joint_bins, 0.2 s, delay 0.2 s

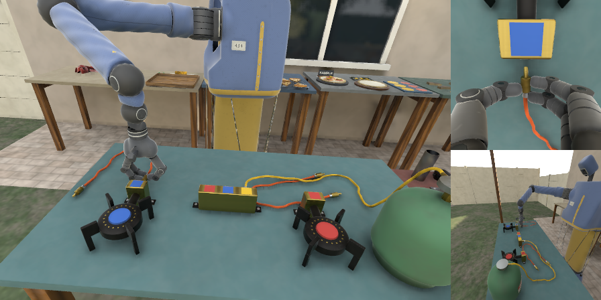R joints 100 58 -120 111 -69 -2 -121, 660 -411 41, -2 0 -100, -14 -99 0, 9, tips 0 -17 157, 15 15 159, -15 14 159. Torso joints 768. Base. Camera 1338 -172 575, -86 6 -51, 4 100 4

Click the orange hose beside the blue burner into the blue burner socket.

128 126 129 125 128 129 127 0 128 128 128 128 128 128 128 128 128 128 128 128 128
